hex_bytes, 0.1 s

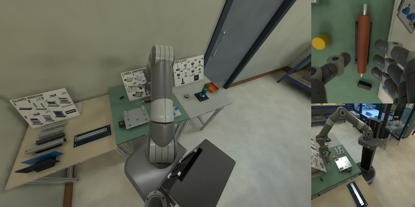R -53 800 712, 0 100 0, -36 0 93, 40, tips 0 -35 175, 30 28 178, 0 28 177, -30 28 177. Base. Head -45 53. Camera 883, 0 80 60, 100 0 0

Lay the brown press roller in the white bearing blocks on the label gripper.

800800800800800800C7180080D80180080F80480080F804800811804800800800800800
